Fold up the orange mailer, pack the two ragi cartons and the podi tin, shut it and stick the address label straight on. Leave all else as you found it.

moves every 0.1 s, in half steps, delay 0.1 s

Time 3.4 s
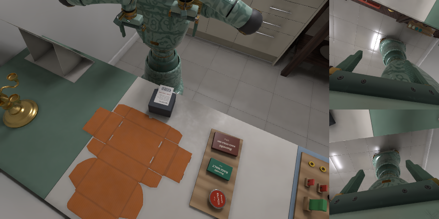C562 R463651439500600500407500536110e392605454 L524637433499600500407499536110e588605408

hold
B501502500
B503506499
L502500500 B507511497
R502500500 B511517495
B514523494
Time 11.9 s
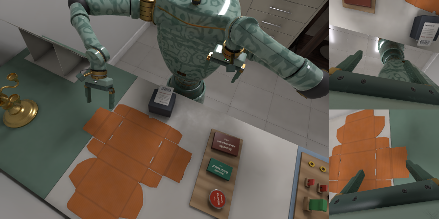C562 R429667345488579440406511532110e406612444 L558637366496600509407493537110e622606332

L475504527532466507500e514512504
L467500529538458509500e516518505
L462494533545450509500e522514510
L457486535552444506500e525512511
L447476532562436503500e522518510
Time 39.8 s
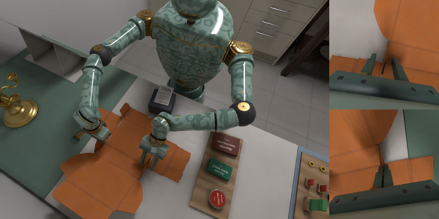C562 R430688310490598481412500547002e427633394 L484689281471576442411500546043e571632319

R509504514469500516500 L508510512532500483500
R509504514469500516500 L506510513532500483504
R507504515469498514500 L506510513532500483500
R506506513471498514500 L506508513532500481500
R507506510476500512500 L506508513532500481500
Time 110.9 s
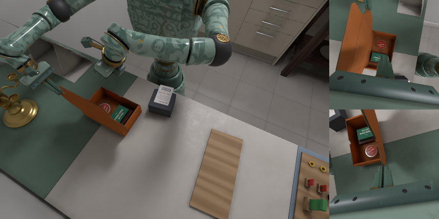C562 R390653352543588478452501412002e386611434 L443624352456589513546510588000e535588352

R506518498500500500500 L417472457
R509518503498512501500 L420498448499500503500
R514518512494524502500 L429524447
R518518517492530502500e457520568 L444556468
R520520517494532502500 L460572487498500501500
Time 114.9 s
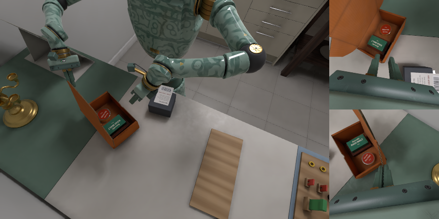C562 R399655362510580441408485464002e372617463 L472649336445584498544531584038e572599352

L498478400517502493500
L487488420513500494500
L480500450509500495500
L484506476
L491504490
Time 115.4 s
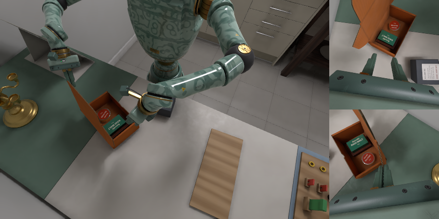C562 R399655362511580441408485464002e372617463 L471645317450586510547517586039e559599350

hold
hold
L499500498
hold
L499502496
L496502495
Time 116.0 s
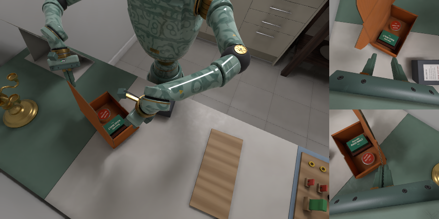C562 R399655362511580441408485464002e372617463 L470645317450586509547518587039e559599350

hold
hold
hold
L502540499501504497484e496510499
L503580501503508495469
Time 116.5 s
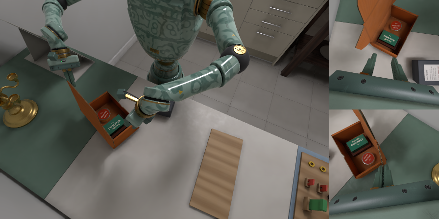C562 R399655362511580440408485464002e372617463 L470648316450586510548517586028e558600350

L505600503503510495500
L503596503503510497493
L501596504503510495500
L497596503503510495500
L491594505503510495500
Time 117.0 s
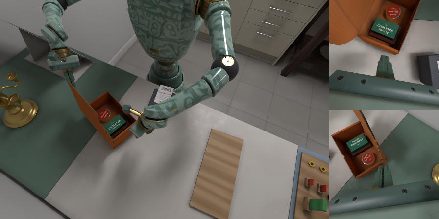C562 R399655362511580441408485464002e372617463 L471676318456588518557512581000e552613351

L486588509503510495500e455540510
L482558523e475520506
L481526538500498500500
L492510549500492500500
L505510555500490500500
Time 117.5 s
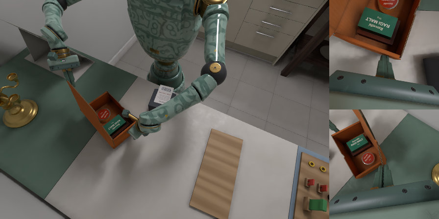C562 R399655362511580440408485464002e372617464 L468687325458589519558510581000e549618352

L511510560500488500500
L511512562500486500500
L509510560502488499500
L506510557502490499500
L503508547502490499500
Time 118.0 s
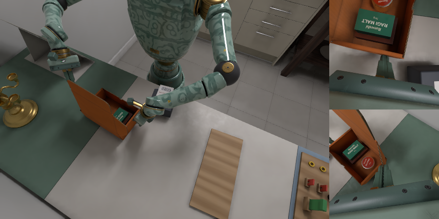C562 R399655362511580440408486464002e372617464 L470690342456589513548511587000e560617352

L498504534
L496502520501496502500
L498498507
L511478494
L520452485e522468497
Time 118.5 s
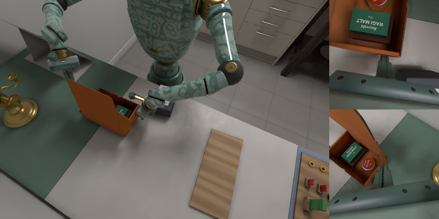C562 R399656362511580440408486464002e372617464 L471688345455589512546511588000e563616352

L513430489
L499420498
L494446502
L497480499
hold
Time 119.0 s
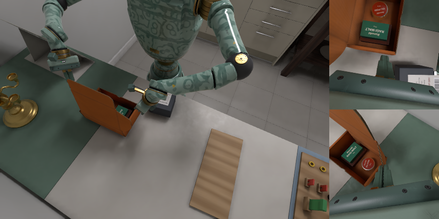C562 R399656362511580440408486464002e372617464 L472674344455588512546511588000e566608351

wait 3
L500502500
hold
hold
L500500500
hold
hold
L479460507
L458422513
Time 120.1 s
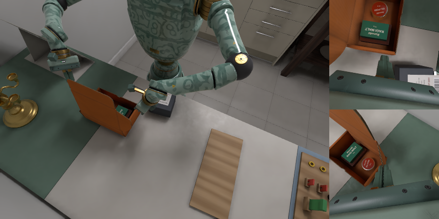C562 R399656362511580440408486464002e372617464 L472674344455589512546511588000e565607351

L447404519
L445404519
L447404517e451440497
L447404517499500498500
L447404517499498498500
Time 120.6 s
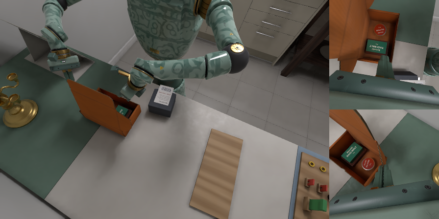C562 R399656362510580440408486464002e372617464 L458648349455588512546511588000e553592350

L445406518
L440410509
L431416495500498500500
L421430477
L413448463501498502500
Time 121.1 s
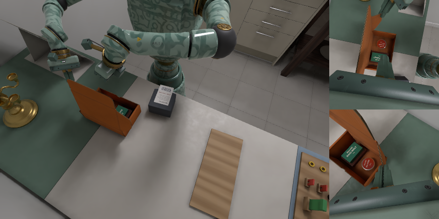C562 R399656362510580440408485464002e372617464 L442624351456589512544511589000e535581353

L412480448501498502500
L415514443
L433554462498498501500
L453578485e450540520
L479560500
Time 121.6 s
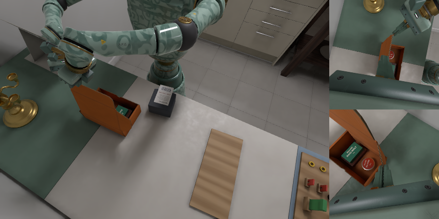C562 R399656362511580441408486464002e372617464 L422627341456589512544510590000e512587361

L499528509
L506508506
R504512499504500499511
hold
hold
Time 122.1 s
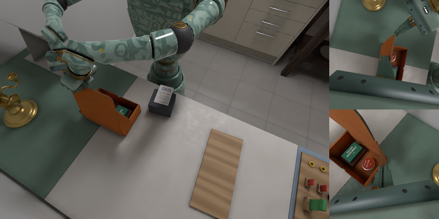C562 R399657362511580441408486464013e372617463 L421632342455589511543511590000e513588361

hold
hold
R500500494496498501500
R500502485494496502500
R500500487494498502500
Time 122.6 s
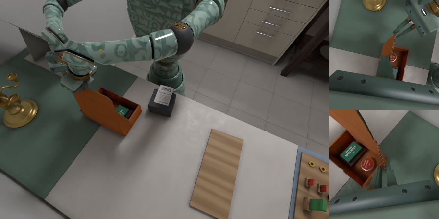C562 R399658360511580441408486463013e372618462 L421632342455589511543511590000e513588361

hold
hold
R501500502
R501500502500500500487
hold
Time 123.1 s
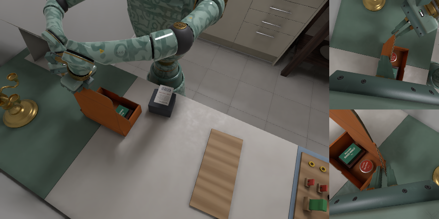C562 R399657359511579439408484463013e372618462 L421632342455589511543511590000e513588361

hold
hold
L505502509497500503500
L512504524493498504500
L520512536487500506500
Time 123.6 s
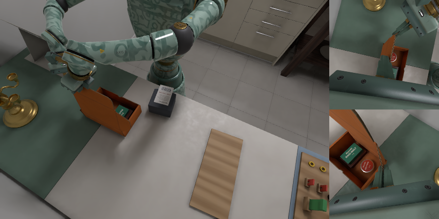C562 R399658359513579439409486462002e372618463 L421632343454588509543513590000e517588359

L523526545483500507500
L523542545483500507500
L518556538483502507500e534500487
L513564527483502507500
L507566517483502507500
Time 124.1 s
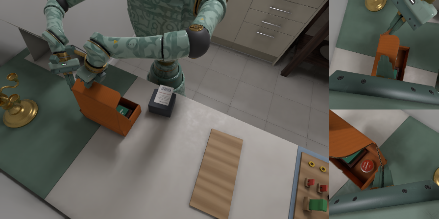C562 R399658360512578438409484462002e372619463 L425641351447585495540531586000e527587355

L502562506485502507500
L498560494485500507500
L496556487487500506500
L491548478489500504500
L490536476492500502500
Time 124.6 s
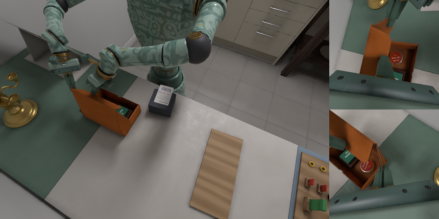C562 R399658359512579440408485463002e372619462 L424656350441579483538546580000e526594354

L490524480
L509512503
L539502544
L570494555
L590488539
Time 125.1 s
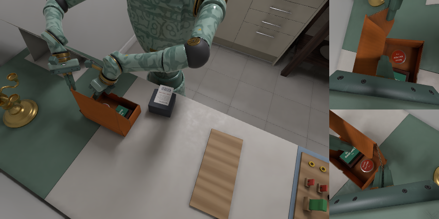C562 R399658359512579440408485463002e372618462 L428658353441578482538547579000e532594352

L599484508e587476485
L601482481502500499500
L598480467506500498500
L599482462511500494500
L595480457517502493510
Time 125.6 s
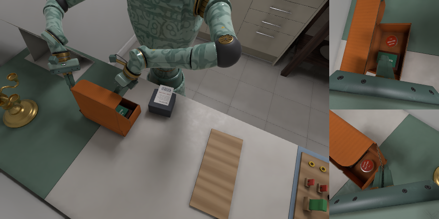C562 R399658359512579440408485463002e372618462 L454654351441579483538546581000e557589350

L592478452517502495500
L575476438517500495514
L551474423517500495500
L528472409517502495515
L515474401517502493500
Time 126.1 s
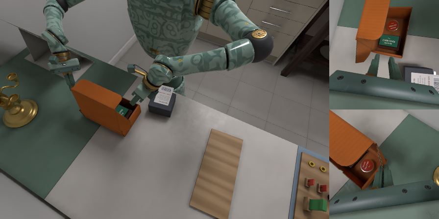C562 R399658359511579440408485463002e372618462 L473648335445584496540531586037e572589353

L502482413513500494500
L489492438510500497500
L485502467506500498500
L489500487
L497500499
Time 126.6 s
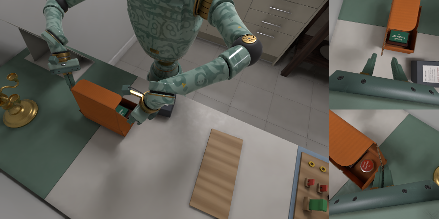C562 R399658359512579440408485463002e372618462 L472646318449586505542520588039e563591350

hold
hold
hold
hold
L503496501
hold
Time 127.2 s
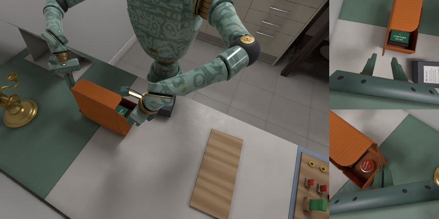C562 R399658359512579440408485463002e372618462 L472646318448586504542521588039e563591351

hold
hold
L486520502
L474540504500502500491e473516496
L470546503e469520495
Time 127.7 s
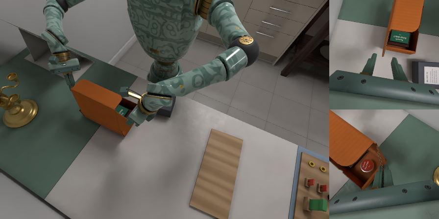C562 R399658359511579440408485463002e372618462 L469650319448586505543521588032e560593350

L475538502500500500468e474514498
L482528504e483512499
L490516503
L493516504
R501500497499502498500 L493516504500498500500
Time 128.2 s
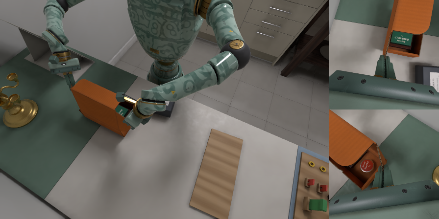C562 R399658360511579439408484463002e372618462 L466654318448585504542521588002e557595350

R504500499499510498500 L495518510501486502500
R509500501497520497500 L499520515503474503500
R513500502498524494500 L502520518504466505500
R513500502500526494500 L502520518506464505500
R515500500500526494500 L499520517505464503500
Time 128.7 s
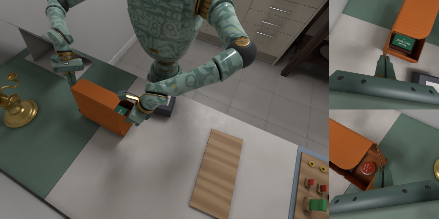C562 R401658360501577437402487483002e373619463 L466655321443582492516521597002e562592350

R514502498500526494500 L499518517505466503500
R514502498499526492500 L497520518505464503500e490468503
R514502498499526492500 L497520518507464502500
R514502498501524491500 L497518518507464502500
R513502496501524491500 L497518518507464502500
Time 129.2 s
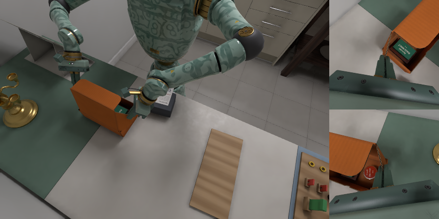C562 R403658361490576436401491505002e374621459 L466656325443579478485517597002e562584351

R515502495502526493500 L495520518507464502500
R515502495502526493500 L495518516505466503500
R515502495501524491500e510496474 L494518514505466503500
R515502495501524491500 L492518515507464502500
R515502493501524491500 L490518514507464502500
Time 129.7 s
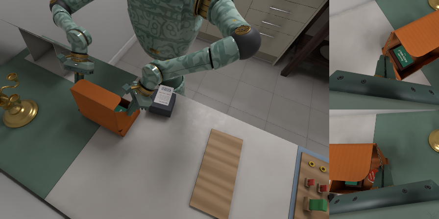C562 R406658360478576439404495529002e377622453 L465656329449577463453511588002e559584351

R515502493501526491500 L489518512507464502500
R515502493499524492500 L489516512507464502500
R515504495498522492500 L488518510505464503500
R517508501491518497500 L488516508505464503500
R519512507484516501500 L488516508507462502500e446500502
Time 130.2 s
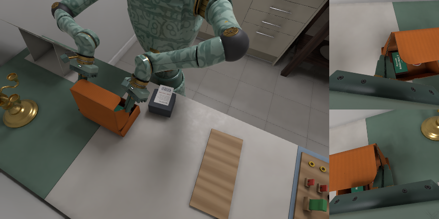C562 R408658359467575442413500550002e381624447 L462657333459576450427506568002e550586350

R518514511478510505500 L487514506509462501500e443496506
R515516514475504508500 L488510508508464504500e446498507
R513520515473500508500 L491510511498466507500
R514524517473500508500 L495510516491468511500
R514528517476496510500e503526529 L497514518487470512500
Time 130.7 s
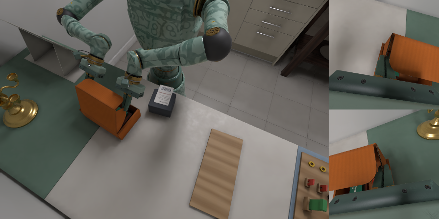C562 R411662362458558430416504554003e382632451 L459659336469573438410499544002e538586352

R512532517478494509500e501522531 L500518519483476514500
R507532517480494509500e499518530 L507524521475488514500e471544503
R507534517482494508500 L510530520471496514500e485570499
R505532515482494510500 L512532517468502512500e499584496
R504530513483494507500 L509532516468506510500e504590501
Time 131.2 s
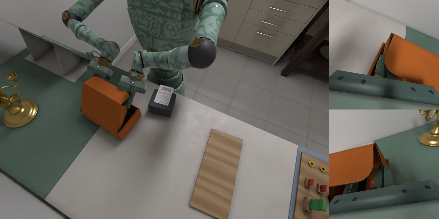C562 R413668366455535418413503549002e383638457 L461665341467551421406494535002e532600352

R503522510490494503500 L509534514467508508500e508592506
L510530512469508508500e510588512
L507520508477504505500
L503510503
hold
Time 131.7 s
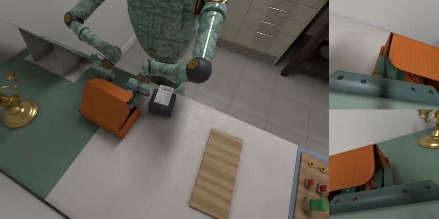C562 R413671367454530416412502548002e383640459 L462671344460531414409495540002e534616354

hold
R504498501501498496512
hold
hold
hold
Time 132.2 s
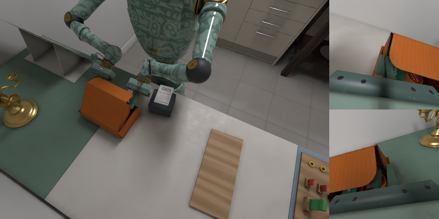C562 R413671367455530416412503548014e383639459 L462671344460530413409496541002e533617354

R502498506501498497500
R508488531505496494500
R509478556510492493500
R487478552519488486500
R462480531524486482497
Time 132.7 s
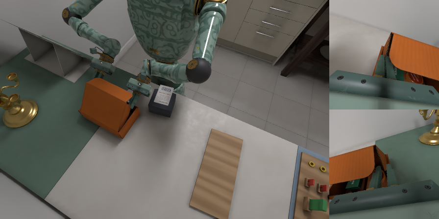C562 R413667376462539416410505543014e378635466 L462671344460530413409496541002e533617354

R454476502526484481500e455414535
R458472480527484481500
R466468465527484479500
R470466459527484479496
R475466455527482479500
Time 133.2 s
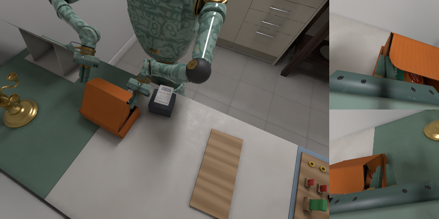C562 R403660371483563425406513532005e370616470 L462671344460530413409496541002e533617354

R481466454527482479495
R501476451525484479500
R520488452525484479500
R536498455527484479500
R544504459527484479500
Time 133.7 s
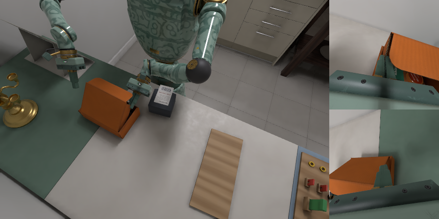C562 R406655357509582443406526522000e372606457 L462671344460530413409496540002e533617354

R546506460527484479500
R546506460525484479500
R546506460525482479500
R547508462525484479500
R554520464520488485500
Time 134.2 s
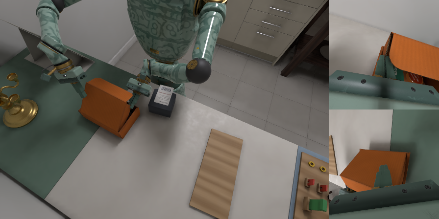C562 R417657348530588464409538515000e382606438 L462671344460530413409496540002e533617354

R559532469513492489500 L502502499501500497512
R548538480
R534534494e516512484 L503500503
R517520501 L519488526506502498500e530512497
L538476540513506496500e563520493
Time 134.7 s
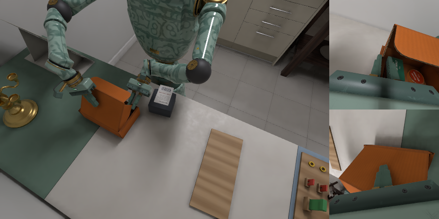C562 R427664343535589470410541514000e390609429 L464670345460532414409496541014e536618353

L552472519522508495500e589496484
L551470488527512493496e601462482
L529458472529514493500
L504446473529514493500
L484438482529512493500
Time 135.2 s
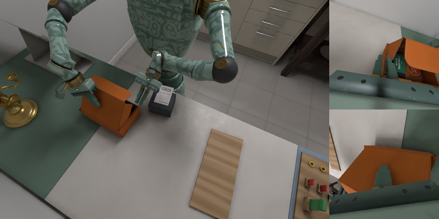C562 R428665343535589470410541514000e390610430 L473661344454553429413491549010e557606350

L473442494531512492490
L465460515531514492500
L457478537531514492500e475456500
L453492551531514492500e462468499
L454496552529514493500e461476502
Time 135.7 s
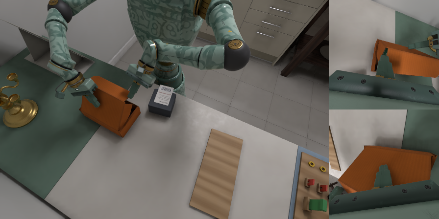C562 R427665343535589470410541515000e389610429 L461652350451575455419481555000e554593350

L456498552531512492500
L455500550529512493500
L453514549523510495500
L451528545516508497500
L462534533508504498500
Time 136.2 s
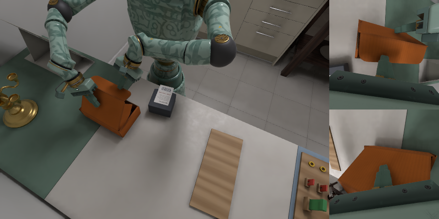C562 R427665343535589470410541514000e390610430 L450655362452584475423473557000e542592350

L475532521
L488520508
hold
L500500500501500502500
hold
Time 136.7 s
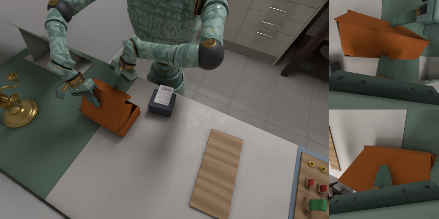C562 R428665343535589470410541514000e390610430 L446659364452585476423473558000e538595351

hold
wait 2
R504506505 L499524496
R506512511 L495548491
R506514513 L492554488
R506512513 L491542486
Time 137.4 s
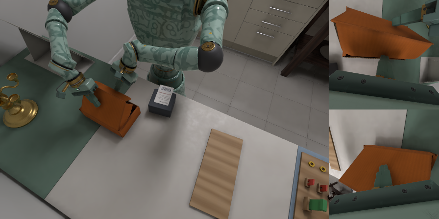C562 R428666344535589470410541514000e389610431 L446666363452585477423472557000e537601351

R506512511 L494532489
R505514509 L498528492
R505516509 L499526498
R506516511 L500526500
R506520511 L501526504
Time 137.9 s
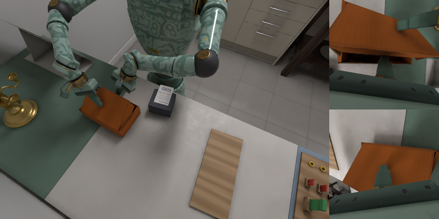C562 R429669346535589470410541514000e388612432 L445674361452585477423472558000e536607351

R506524511 L504524505e496510501
R506524511 L504514505
R504524507 L506504505
R504524505 L521488508494504495500
R504526505 L540476513487510492500
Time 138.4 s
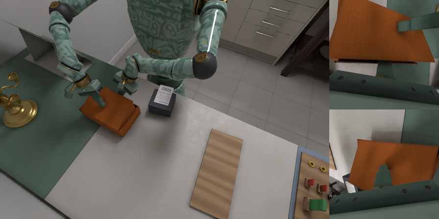C562 R430674348535588470410541514000e388615433 L446678362453585476423473558000e537607351

R501526504 L542476506482516489500
R501524504 L536484495479520486500
R501522502 L530488488476520483500
R500520500 L527490487474520483510
R499516498 L527490487474522483506
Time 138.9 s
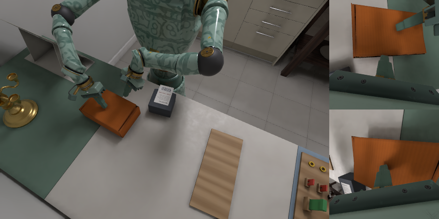C562 R431679349536589470410541514000e388618433 L455674362459585468431494572000e539600350

R499512498 L528490483476520483508
L528492483476520483500
L526492483476520483504
L526492483476520483500
L526492481476520483504
